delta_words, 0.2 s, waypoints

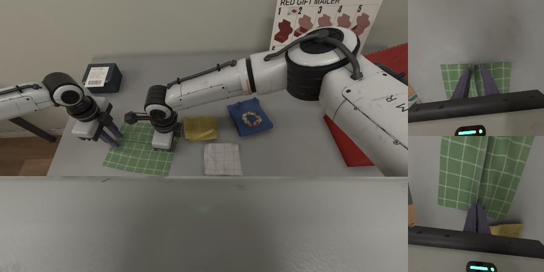R -123 551 246, -9 100 1, 9 -1 100, 2. L -325 544 274, 0 100 0, 10 0 100, 29. Base. Head 0 62. Camera 565, 0 88 47, 100 0 0

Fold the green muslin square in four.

R right 1 down 2 tipaway 0 close 2 L down 6 away 4 tipaway 0 B501500501 E500500
